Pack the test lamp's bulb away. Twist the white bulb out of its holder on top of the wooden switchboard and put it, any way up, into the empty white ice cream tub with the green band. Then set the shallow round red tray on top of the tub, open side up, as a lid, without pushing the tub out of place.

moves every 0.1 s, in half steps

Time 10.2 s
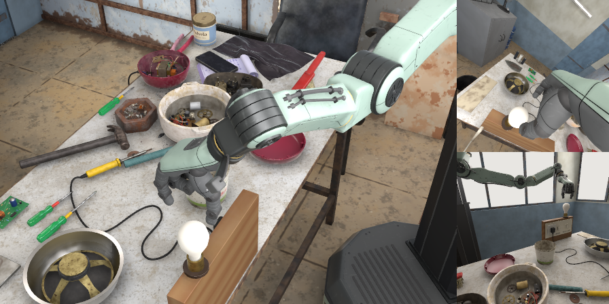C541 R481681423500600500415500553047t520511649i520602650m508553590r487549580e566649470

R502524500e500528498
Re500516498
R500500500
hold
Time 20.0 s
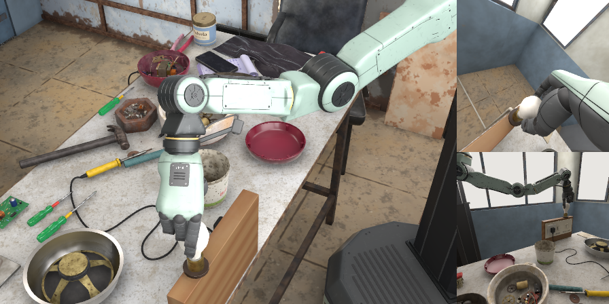C541 R482699423500600500495500400034t519520648i519592650m508554576r487551568e550664495

hold
R500500500500500500500
hold
hold
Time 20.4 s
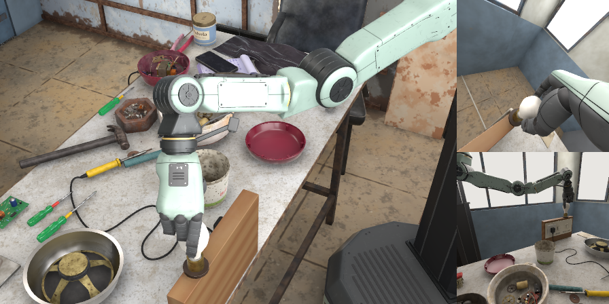C541 R482699423500600500497500400034t519520648i519592650m508554576r487551568e550662495

R500498500t500512498i502488498r500501500
Rt500502500i500498500r500501500
R500494502t500499500i500501500r500499500
R500492502500502500500r500499500
R500492500500510500500t500499500i500501500
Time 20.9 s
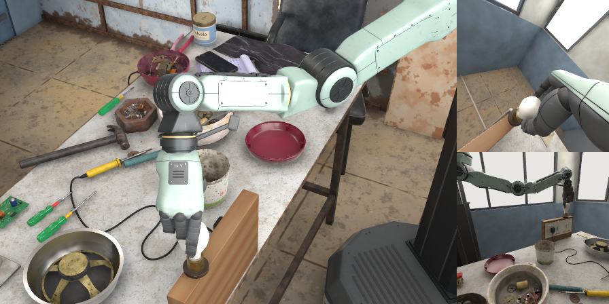C541 R482698423500600500496500400036t519519648i519594650m508554576r487550568e550662495

R500494500500520500500
R500498500500538500500t500496500i500504500m500500501r500500501
R500500500500552500500i500503500m500499506r500499506
R502502500500558500500t500498500m500500507
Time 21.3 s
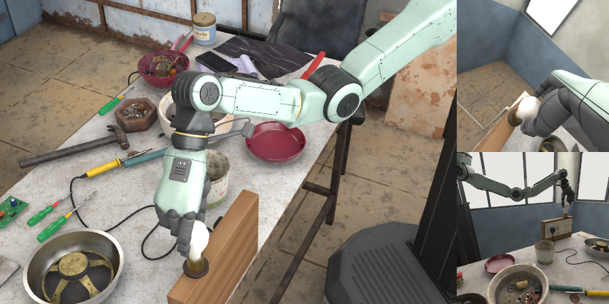C541 R482698423501600500465500406040t519516649i519597650m508553580r487550571e554672495

R502500500500564502500m500500507r500499507
R500500500502572502500m500500507r500499506
R500500498502578500500m500499506r500499505
R500500498500580500500r500500503
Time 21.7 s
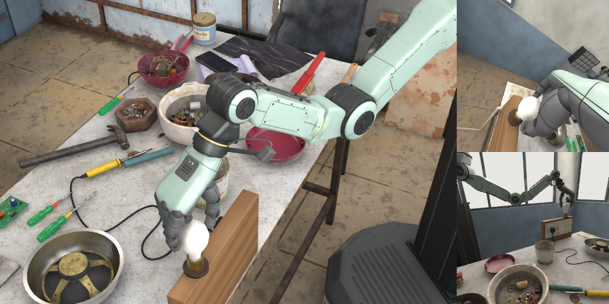C541 R482698423501600500425500434040t519515649i519597650m508553587r487548578e562681491

R502500500500580502500m500500502r500500502
R500498500502582502500
R500500498502582500500
R500500498502578500500
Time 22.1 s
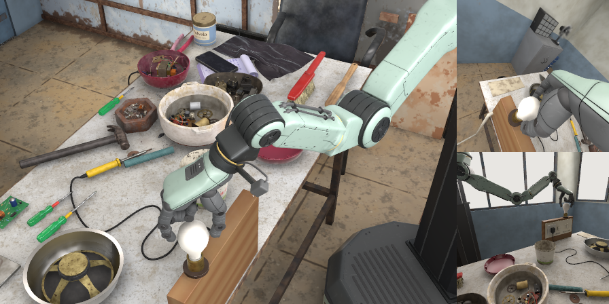C541 R482698423500600498400500497040t519516649i519597650m508553589r487548580e568680483

R502500498504572500500
R500498500504568500500
R500500500502560502500
R502504500502546502500
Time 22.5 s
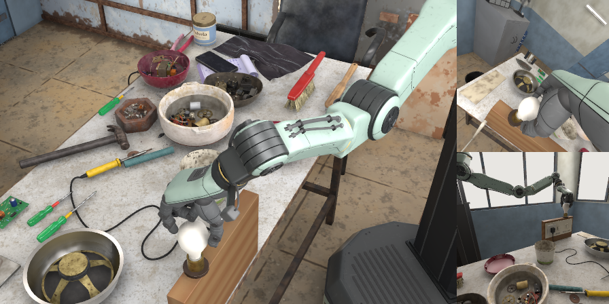C541 R482698423500600499410500544040t519516649i519597650m508553589r487548580e568667474

R502506500502532500500
R500502500
hold
R500500500500500500500
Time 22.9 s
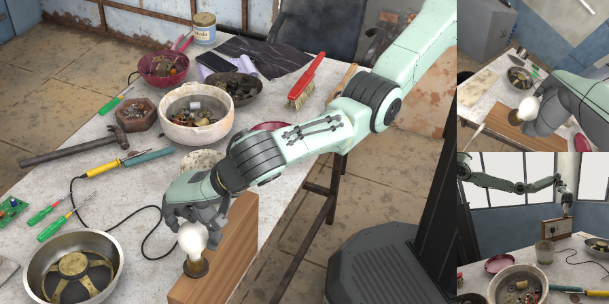C541 R482699423500600500415500553040t519516649i519597650m508553589r487548580e568661472

hold
hold
R500502500t500503500i500497500
R500506500500498500500t500505500i500495500
R500504502500496500500
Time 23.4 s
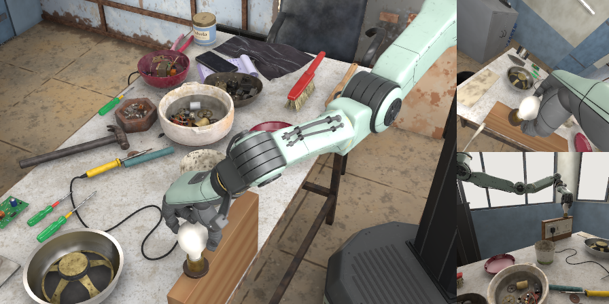C541 R482699423500600500415500553037t519518649i519595650m508553589r487548580e568661472

R500502502500494500500t500504500i500499500
R500500500500484500500t500506499i501493499m500500499r500500499
R500500500500470500500t501513498i502486498m500500496r500500496
R500500502500454500500t502519497i503480497
